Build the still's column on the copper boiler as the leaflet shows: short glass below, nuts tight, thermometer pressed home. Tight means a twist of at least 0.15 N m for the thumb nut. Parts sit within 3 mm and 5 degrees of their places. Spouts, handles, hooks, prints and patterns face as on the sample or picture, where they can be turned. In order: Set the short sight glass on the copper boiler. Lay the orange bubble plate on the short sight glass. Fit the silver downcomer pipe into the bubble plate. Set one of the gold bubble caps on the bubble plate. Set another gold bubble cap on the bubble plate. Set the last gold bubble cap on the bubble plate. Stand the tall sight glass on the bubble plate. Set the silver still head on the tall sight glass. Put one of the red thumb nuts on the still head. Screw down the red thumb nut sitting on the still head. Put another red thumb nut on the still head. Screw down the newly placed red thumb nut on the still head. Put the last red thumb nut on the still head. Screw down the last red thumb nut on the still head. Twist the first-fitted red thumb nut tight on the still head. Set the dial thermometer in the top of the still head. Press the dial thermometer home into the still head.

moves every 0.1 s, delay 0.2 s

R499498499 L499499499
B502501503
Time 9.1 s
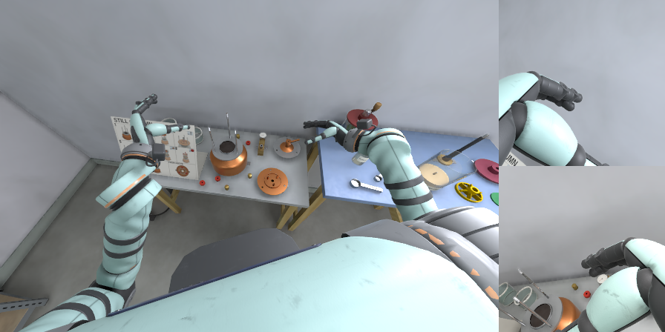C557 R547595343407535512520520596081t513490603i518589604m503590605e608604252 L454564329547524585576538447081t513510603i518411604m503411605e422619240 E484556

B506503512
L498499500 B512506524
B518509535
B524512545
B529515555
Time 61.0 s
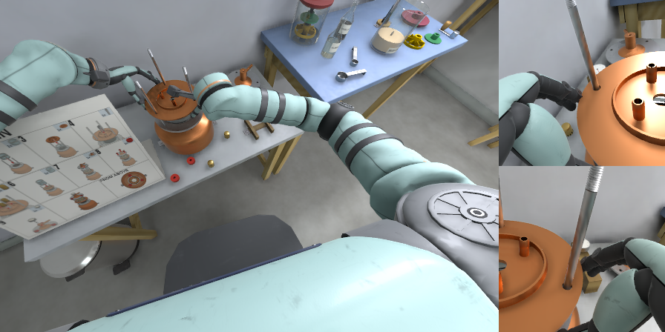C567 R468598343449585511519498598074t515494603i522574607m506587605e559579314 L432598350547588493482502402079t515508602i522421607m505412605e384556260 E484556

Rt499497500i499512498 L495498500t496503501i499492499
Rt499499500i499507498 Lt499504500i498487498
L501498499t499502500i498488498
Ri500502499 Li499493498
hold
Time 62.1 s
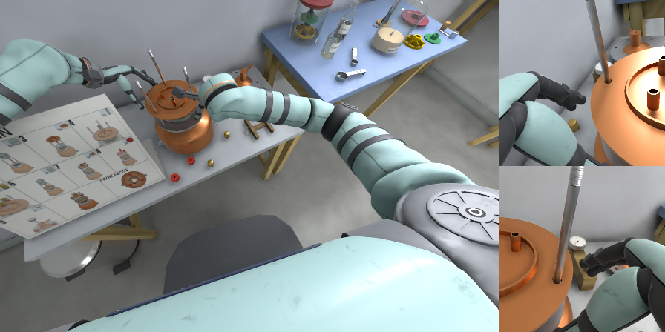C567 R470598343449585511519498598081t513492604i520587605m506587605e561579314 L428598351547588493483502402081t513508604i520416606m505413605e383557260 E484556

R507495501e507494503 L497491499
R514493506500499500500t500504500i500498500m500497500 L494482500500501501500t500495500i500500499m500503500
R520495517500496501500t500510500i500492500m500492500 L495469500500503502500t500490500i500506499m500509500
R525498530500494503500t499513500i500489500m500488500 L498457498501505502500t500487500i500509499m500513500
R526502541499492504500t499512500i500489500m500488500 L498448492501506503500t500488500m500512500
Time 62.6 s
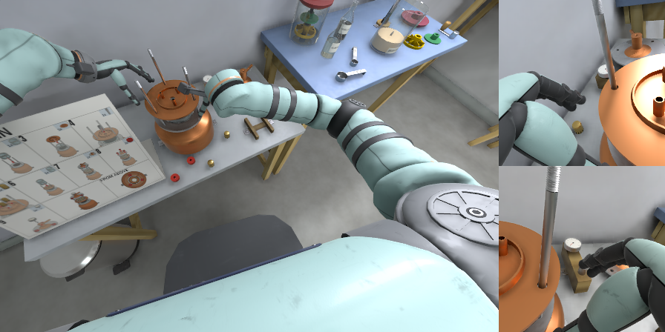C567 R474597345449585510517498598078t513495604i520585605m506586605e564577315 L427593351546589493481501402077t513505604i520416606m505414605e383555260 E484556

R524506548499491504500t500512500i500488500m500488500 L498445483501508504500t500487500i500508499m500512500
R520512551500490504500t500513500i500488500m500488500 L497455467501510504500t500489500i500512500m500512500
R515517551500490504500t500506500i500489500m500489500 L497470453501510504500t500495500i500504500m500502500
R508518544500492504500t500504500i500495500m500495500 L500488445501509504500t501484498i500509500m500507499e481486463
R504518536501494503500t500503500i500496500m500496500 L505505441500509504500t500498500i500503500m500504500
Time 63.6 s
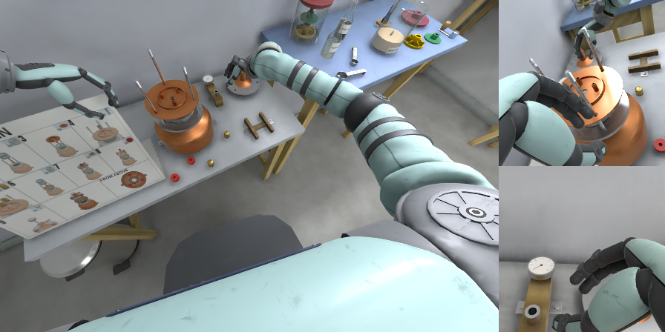C567 R487610385439579495492500600029t513518604i520560605m506560605e573573315 L429573309530594486455501411018t513473602i519442604m505442603e370537233 E484556

Rt500498500 L527517465500504501500m500498500
L521513476
L515508485499502500500t500501501
L508503492
hold
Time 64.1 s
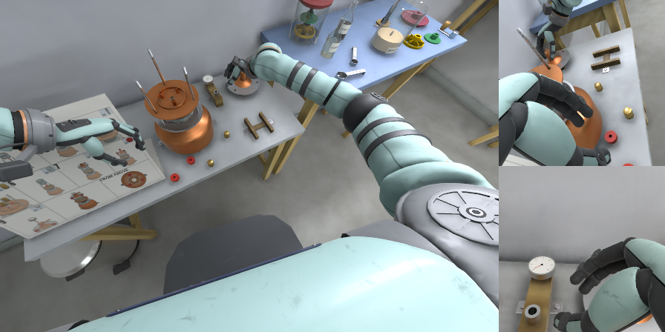C567 R487610385439579494491500600030t513518604i520561605m506561605e573573316 L441583291527595485449500414033t513483604i520437605m505438605e369535223 E484556

hold
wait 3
L501499500
hold
hold
R496504499 L500499499
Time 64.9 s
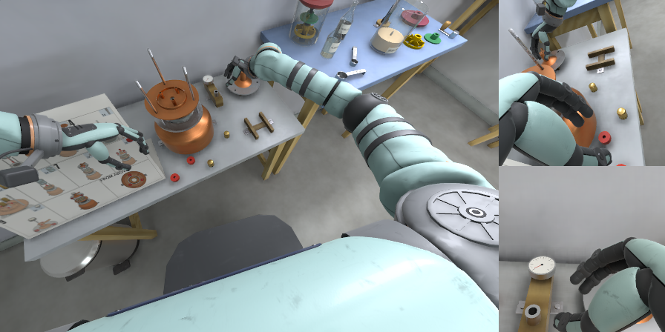C567 R487610385439579494491500600031t513518604i520561605m506561605e573573316 L443584290527595484448500414034t513484605i520437605m505437605e369536224 E484556

R491511498
R486517498
R483521498
R483520497
R485517497e481505499
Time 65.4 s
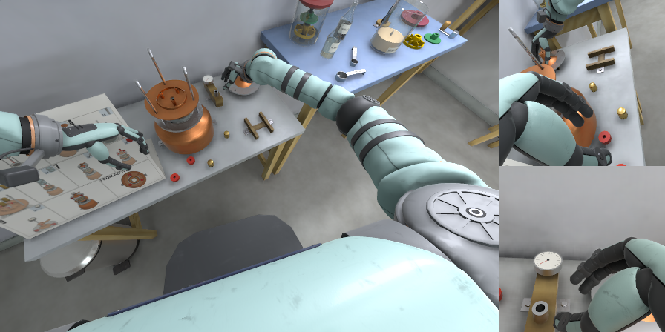C567 R483615385439579494491500600031t513518604i520561605m506561605e568575315 L442584290527595484448500414034t513484605i520437605m505437605e368536224 E484556

R489513498
R493508499
R497503499
hold
Rm500501501
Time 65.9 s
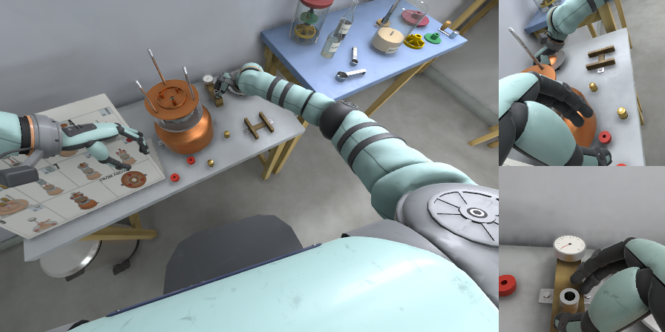C567 R475625384439579494491500600031t513518604i520561605m506561605e560579315 L442584290527595484448500414034t513484605i520437605m505437605e369536224 E484556

Rt500502500i500498500m500498500
Rt500504500i500496500m500496500
Rt500504500
Rt500504500i500496500m499496500
Rt500503500i500496500m499496500
R501499498t500503500i500496500
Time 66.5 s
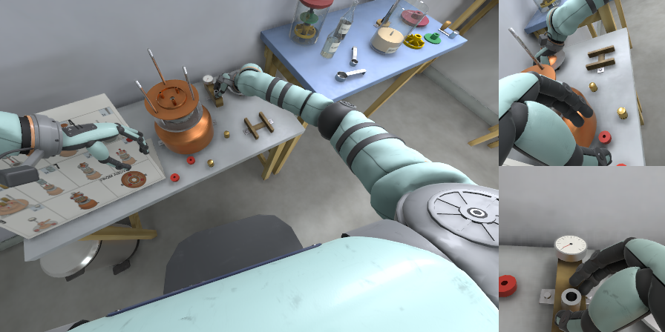C567 R475625384439579495491500600025t513521604i520558605m506558605e559579315 L442584290527595484448500414034t513484605i520437605m505437605e369536224 E484556

Rt500503500i500496500m500496500
Rt500503500i500496500m500496500
Rt500503500i500496500m500496500
Rt500499500i500496500m500496500
Ri500501500m500496500
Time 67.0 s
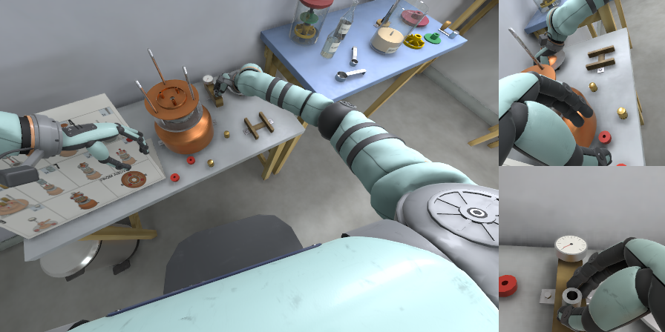C567 R475625384439579495491500600016t513525604i520553605m506554605e559579315 L442584290527595484448500414034t513484605i520437605m505437605e369536224 E484556

Rm500496500
Rm499496500
Rt500504500i500498500m499499500
Rt500510498i499494499m499497499
Rt501516495i499492498m499494497
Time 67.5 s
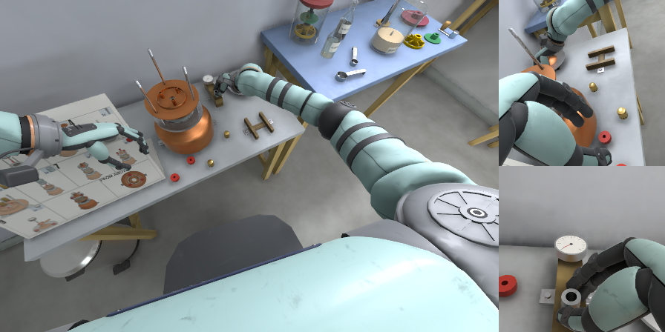C567 R475625384439579495491500600016t513523604i520553605m506550605e559579315 L442584290527595484448500414034t513484605i520437605m505437605e369536224 E484556

Rt501516494i499492497m500493496
Ri498491497m500491496
Rt501515495
Rm499492497
hold
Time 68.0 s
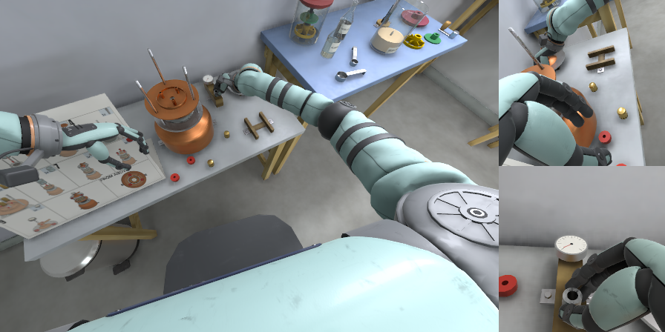C567 R475625384439579495491500600011t513527604i520550605m506550604e559579315 L442584290527595484448500414034t513484605i520437605m505437605e369536224 E484556

R501498499
R501490499
R501480499t501513497i499493498m500494498
R500471498500499500500t501510497i500494498m500495498
R498465495500497500500
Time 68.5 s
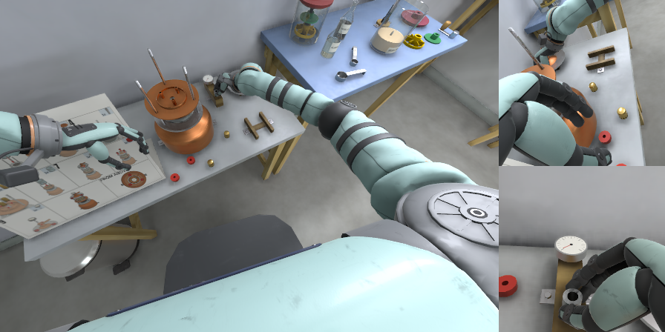C567 R475624384439579494491500600011t513526604i519550605m505550605e560578315 L442584290527595484448500414034t513484605i520437605m505437605e369536224 E484556

R494460487500490500500t501511497
R488455480500483500500i499495498
R484450475500480500500t501513496i498494498m499494497
R482447471500478500500t501515495m499493497
R479448467500477501500t502516495i498493498
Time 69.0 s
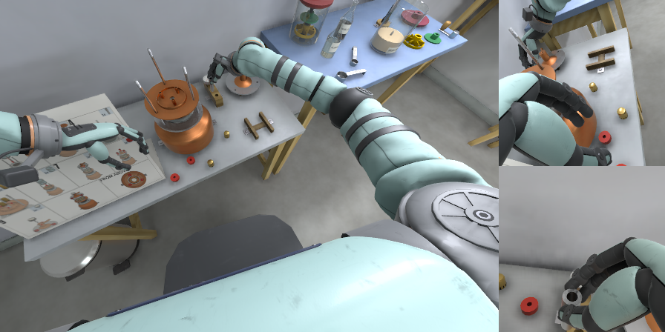C567 R472604379441579486477500597011t513526604i521549605m505550605e564570318 L442584290527595484448500414034t513484605i520437605m505437605e369536224 E484556

R476450464499476501500i499492497
R473457459499476500500
R470467456500476500500t501515495
R472487460500479500500
R476505467499484500500
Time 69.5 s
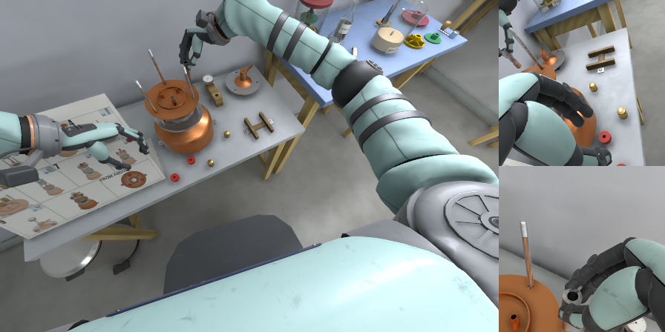C567 R459578360452579463439500579011t513526604i520550605m505550605e558558322 L442584290527595484448500414034t513484605i520437605m505437605e369536224 E484556

R486514479499490501500t501513496i498494498m500494497
R495515491500495501500t501510497i498495498m500495498
R500509497
Ri499494498
Rt500511497
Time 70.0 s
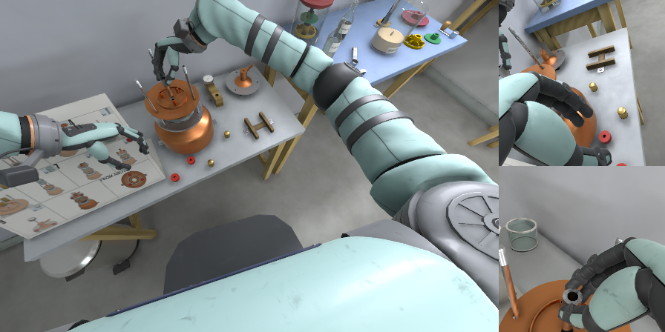C567 R449580345463579451420500561011t513526604i520550605m505550605e550561321 L442584290527595484448500414034t513484605i520437605m505437605e369536224 E484556

hold
R501499499
R501500499501500500500
R502501500502500499500
R502502500502500499500
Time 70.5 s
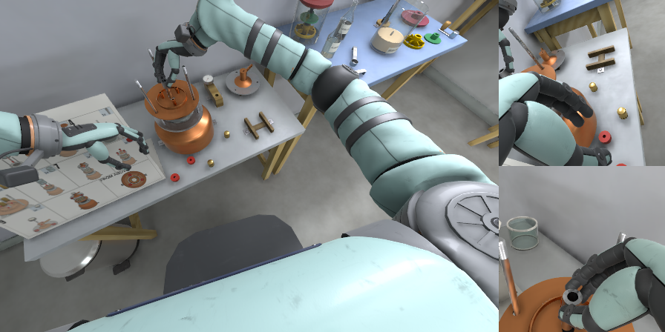C567 R449581345463579451420500561011t512526604i520550605m505550605e549561321 L442584290527595484448500414034t513484605i520437605m505437605e369536224 E484556

R501503499
R501504499
R501504499
R501504499
R502504499
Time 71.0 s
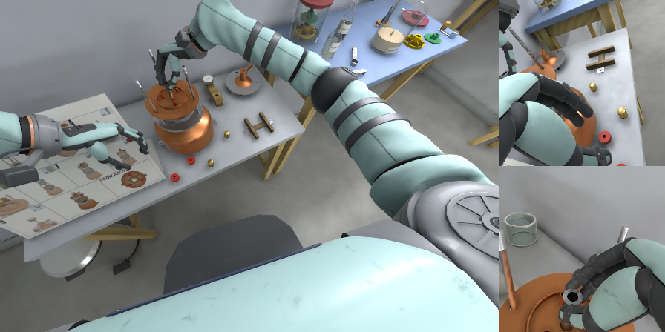C567 R449584346464580453420499561011t512526604i520550605m505550605e549562321 L442584290527595484448500414034t513484605i520437605m505437605e369536224 E484556

R502503499
R501503499
R501504499
R501504499
R502503499
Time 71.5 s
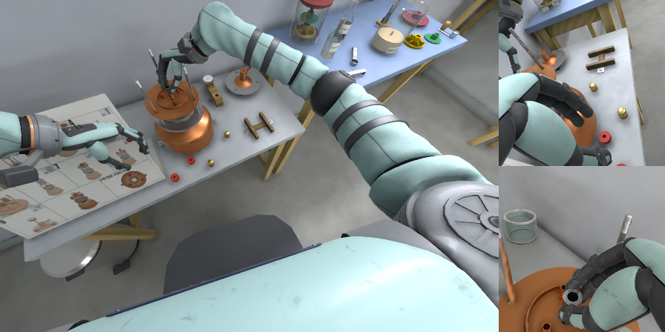C567 R449587346464580453420500561011t512526604i520550605m505550605e549564320 L442584290527595484448500414034t513484605i520437605m505437605e369536224 E484556

R502503499
R501504499
R501504499
R502504499
R502503499
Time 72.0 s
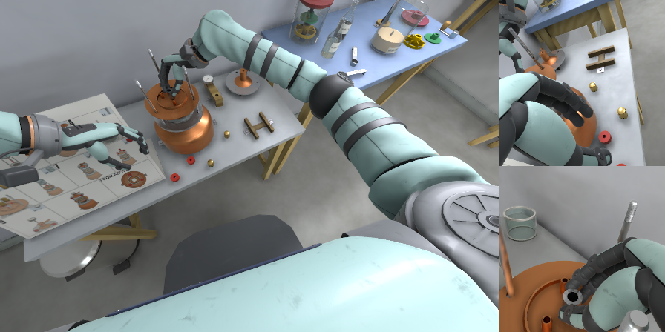C567 R449590346464580453420499560011t512526604i520550605m505550605e549566320 L442584290527595484448500414034t513484605i520437605m505437605e369536224 E484556

R501501499
hold
Rt501514496i499493498m500494498
Rt501515495i498492497m500493497
Rt501516495
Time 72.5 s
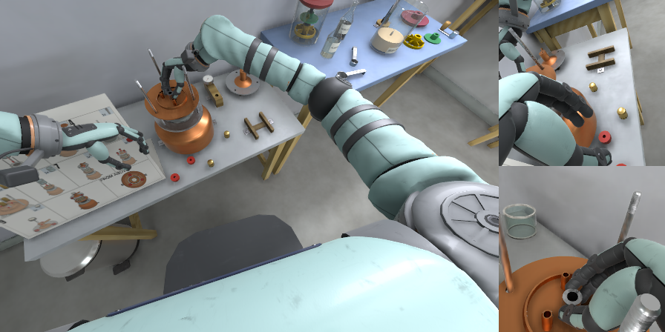C567 R449591346464580453420499561011t513526604i520550605m505549605e549567319 L442584290527595484448500414034t513484605i520437605m505437605e369536224 E484556

hold
Rt501510497i499495498m500495498
Rt500502500i500499500m500499500
Rt500499500i500501500m500501500
Rt500499500i500501500m500502500
Rt500499500i500502500m500503500
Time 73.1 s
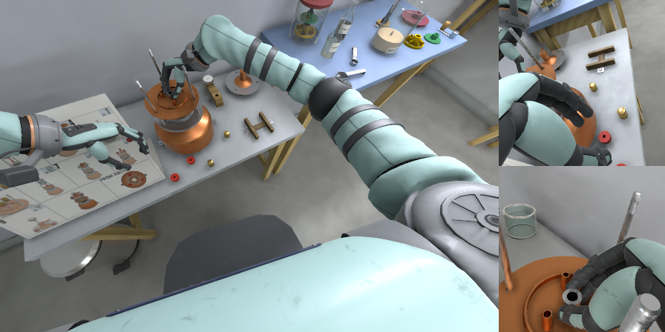C567 R449591346464580453420499561012t513525604i519550605m505549605e549567319 L442584290527595484448500414034t513484605i520437605m505437605e369536224 E484556

Rt500498500i500503500m500503501
Rt500496500i500504500m500505501
Rt500497500m500506501
Rt500499500
Rm500505501
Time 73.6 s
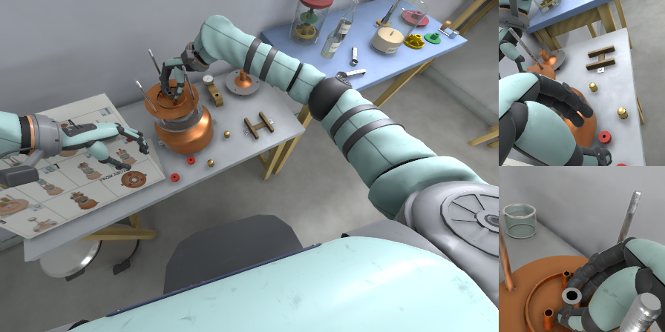C567 R449591346464580453420499561018t513522605i520554605m505551604e549567319 L442584290527595484448500414034t513484605i520437605m505437605e369536224 E484556

hold
Rm499503501
Rm499503501
hold
hold
hold
hold
hold
Rt500501499m500502502
hold
hold
Rt500499500
hold
hold
Rm500502501
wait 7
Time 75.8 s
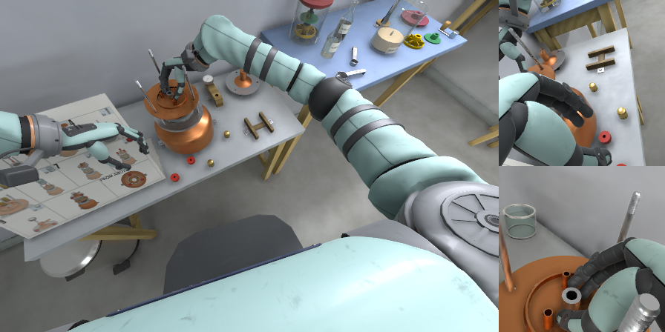C567 R449591346464580453420499561021t513521604i520555605m505555605e549567319 L442584290527595484448500414034t513484605i520437605m505437605e369536224 E484556

hold
hold
hold
hold
Rm500502500
hold
hold
hold
hold
hold
hold
Rm500502501
hold
Rm500502502
hold
hold
hold
hold
Rm500502501
hold
hold
hold
hold
hold
Rm500502500
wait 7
Rm499502501
hold
hold
R501491500 L507504505
R502483501m500502502 L514512512
R506481505500503500500i500501500m501501500 L522521521
R512483511501507499500 L529529528
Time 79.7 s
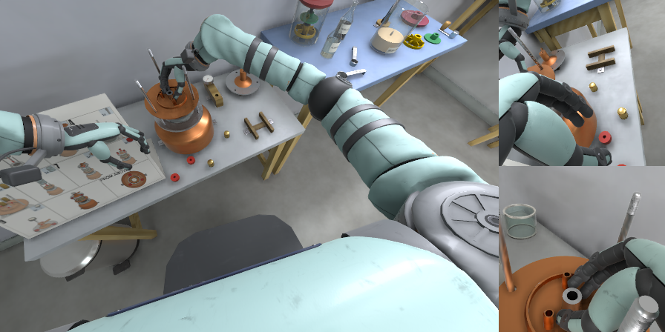C567 R449590346464580453420499561022t513521604i520555605m504556605e549566320 L443585291527595484448500414034t513484605i520437605m505437605e369537226 E484556

R524490520502513497500e520487505 L533535531
R536499526502518496500t500497501i500504500m500503500 L535540531
R543509520502521496500t500495500i500506500m500506500 L534540529
R546518510502523496500t500495500i500506500m500505500 L529537524
R546527496502523495500 L521528515
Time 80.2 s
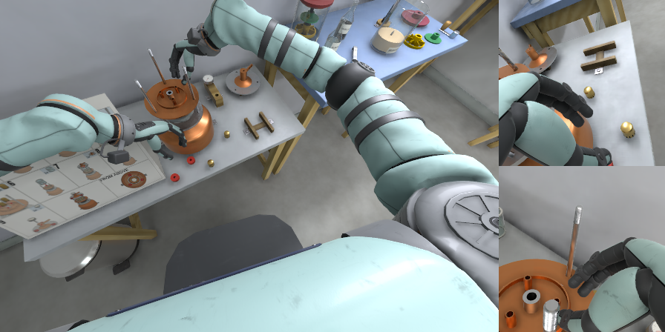C567 R459585355459583462433501575024t512521604i520557605m505558605e559560321 L459602306527595483448499415034t513484605i520437605m505437605e377557248 E484556

R544534484502521495500 L513518508502500500500
R539538476502519496500 L505509503
R534540472502518496500
R529537474501515496500 L500499499
R523531477501512497500
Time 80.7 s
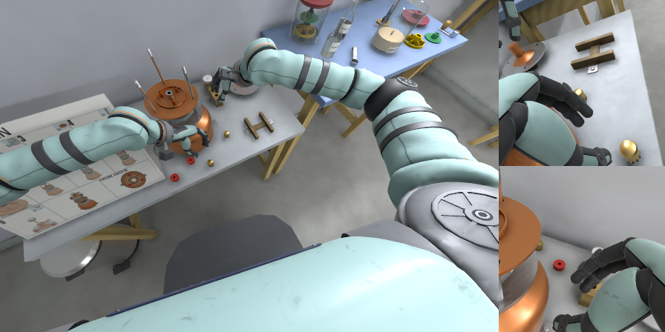C567 R483601352454588484469501595034t512516604i520563605m505563605e582565316 L468616314527595484448500415034t513484605i520437605m505437605e385569257 E484556

R517522484501509498500
R511514491500507498500
R506507496
hold
hold
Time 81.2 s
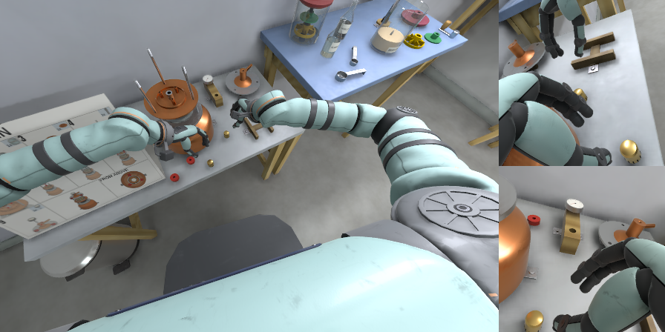C567 R494616343456590496491500600035t512516604i520563605m505563605e590575308 L468616314527595484448500415034t513484605i520437605m505437605e385569257 E484556

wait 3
R499499499
hold
hold
R500498499
hold
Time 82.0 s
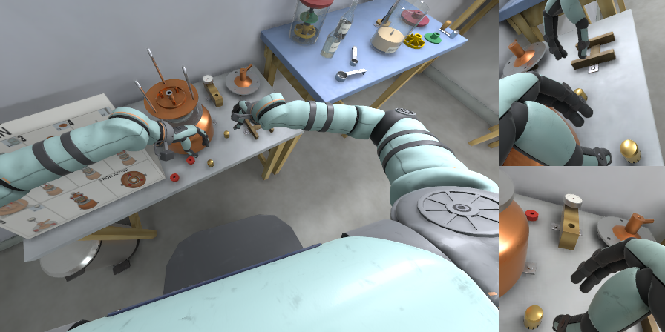C567 R495617343457590496491500600035t512516604i520563605m505563605e590576308 L468616314527595484448500415034t513484605i520437605m505437605e385569257 E484556

L501500499
L502506498
L504513497
L506520495
L508525494
L508524494
L506522495
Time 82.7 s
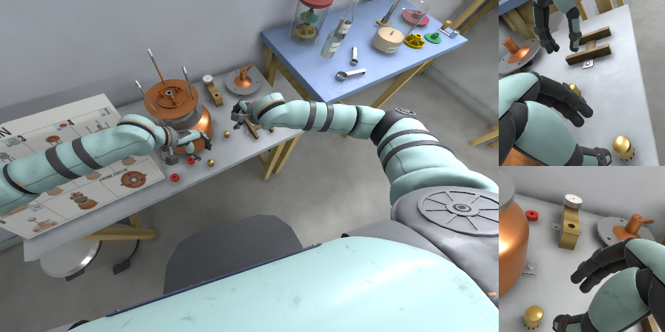C567 R495617343457590496491500600035t512516604i520563605m505563605e590576308 L470622313527595484448500415034t513484605i520437605m505437605e387573256 E484556

L505517496
L503511497
L502504498
L501500499
hold
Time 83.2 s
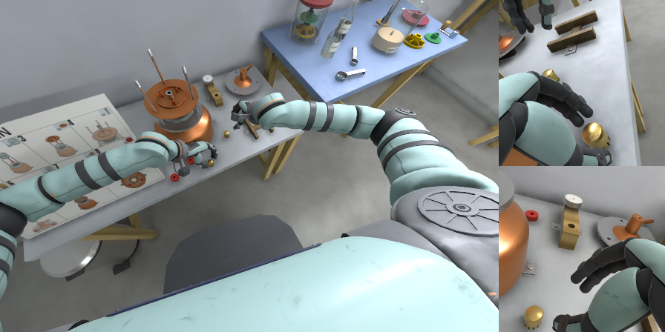C567 R495617343457590496491500600035t512516604i520563605m505563605e589576308 L473634311527595484448500415034t513484605i520437605m505437605e390581255 E484556

Lt500496500i500502500m500503500
Lt500491500i500508500m500508500
Lt500487500i500511500m500512500
Li500512500m500511500
Lt500498500i500505500m500505500
Lt500495498i500500499m500501499
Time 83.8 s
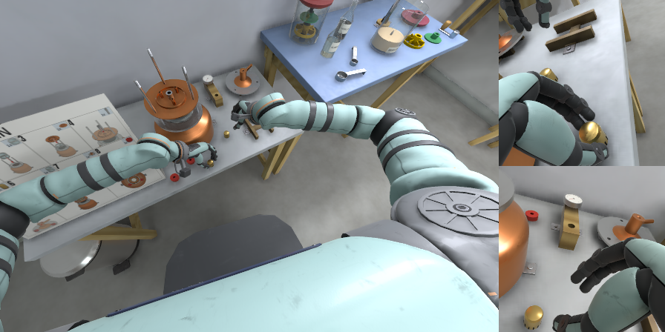C567 R495617343457590496491500600035t512516604i520563605m505563605e589576308 L473634311527595484448500415020t513477605i520444605m505444605e390581255 E484556

Lt501489496i499501498m500502498
Lt501484494i499504498m500505497
Lt501486495i499506498
Li499507498m499507497
Lt500488497
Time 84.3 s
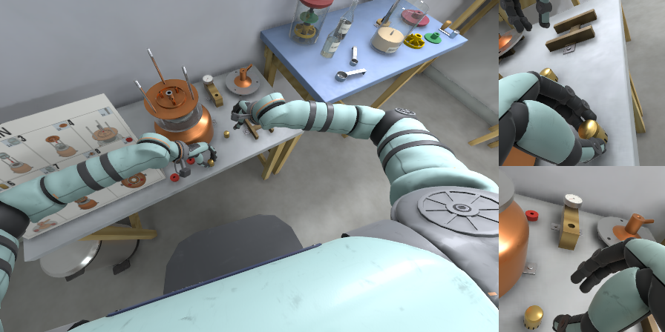C567 R495617343457590496491500600035t512516604i520563605m505563605e589576308 L473634311527595484448500415015t513473604i520445605m506446605e390581255 E484556

hold
hold
L500489499
L499478499
L497464500500502500500
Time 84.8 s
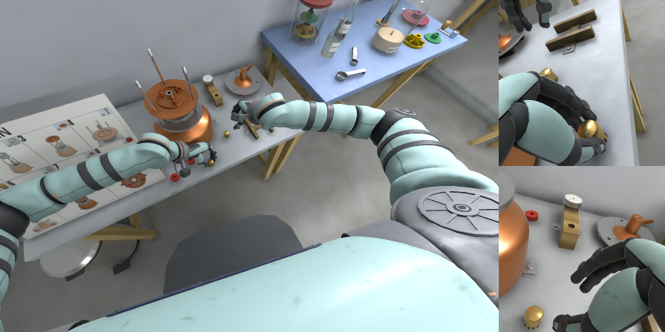C567 R495617343457590496491500600035t512516604i520563605m505563605e589576308 L473634311527595484448500415014t513473604i520446605m505446605e390581255 E484556

L495452501500505500500
L491443503500508500500
L488437507499510500500
L486436513499512500500
L484439520500515500500
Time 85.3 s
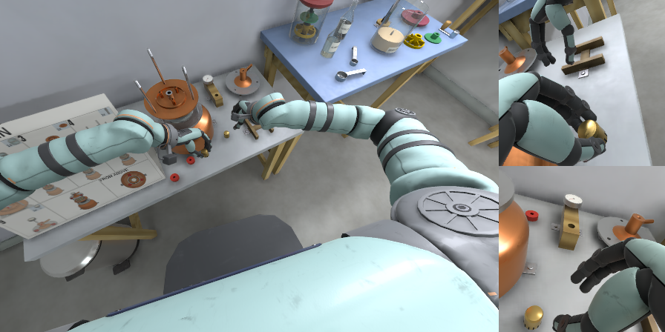C567 R495617343457590496491500600035t512516604i520563605m505563605e590576308 L470613312525595483443500418014t513473605i520446605m505446605e385567258 E484556

L480445531500517500500
L477455539500517500500
L476472541500516500500
L477489538500514500500
L483502526500510500500
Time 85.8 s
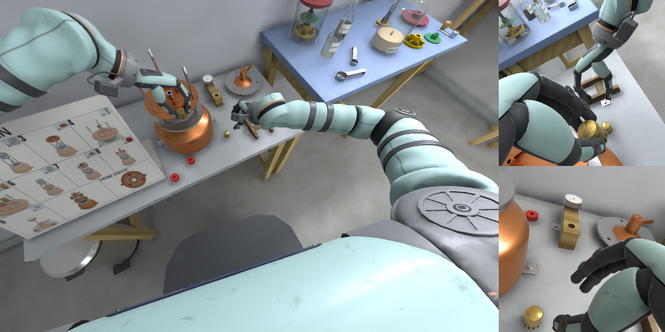C567 R495617343457590496491500600035t512516604i520563605m505563605e590576308 L460583326519595476422500437014t513473605i520446605m505446605e387549267 E484556

L490509514500506500500
L495507505
hold
Lt500490497i499505499
Lt500492497i499504499m500505498
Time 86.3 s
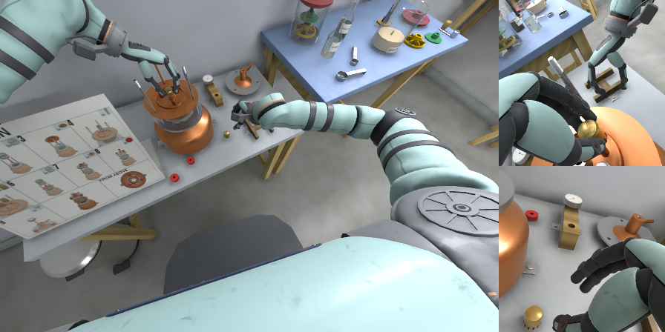C567 R495617342457590496491500600035t512516604i520563605m505563605e590576307 L451583339515595473413500452014t513473605i520446605m505446605e396550274 E484556

hold
L500500499501502500500
L501501498502505500500
L501502498503508500500
L500502498504509499500
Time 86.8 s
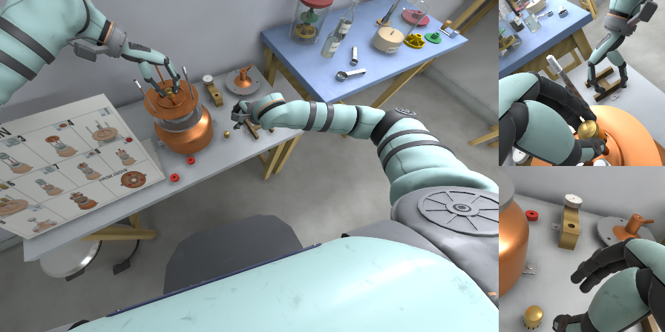C567 R495617342457590496491500600035t512516604i520563605m505563605e590576308 L451584339515595473412500452015t513474604i520446605m505447605e396550275 E484556

L500502498503508499500
L500502499502506500500
L500502499
L501503499
L500504498
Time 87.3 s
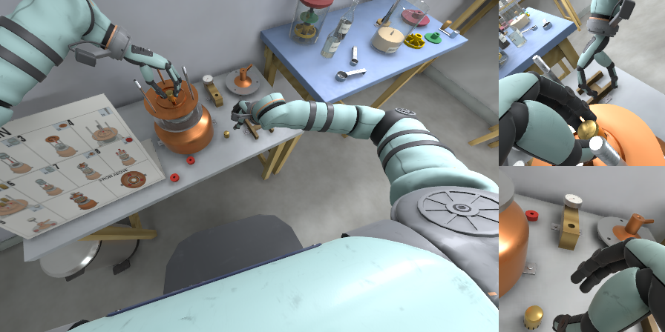C567 R495617342457590496491500600035t512516604i520563605m505563605e590576308 L451586339512596476406503466015t513474604i520446605m505447605e398552276 E484556

L500504498
L500504499
L500504499
L500504499
L500504499
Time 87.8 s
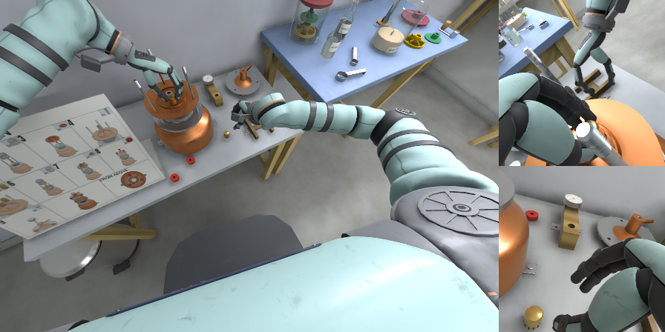C567 R495617342457590496491500600035t512516604i520563605m505563605e590576308 L451588339512596476406503466015t513474604i520446605m505447605e398554276 E484556

L500503498
hold
Lt499490497i499505499
Lt499488497m500506498
Lt499487496i499506498
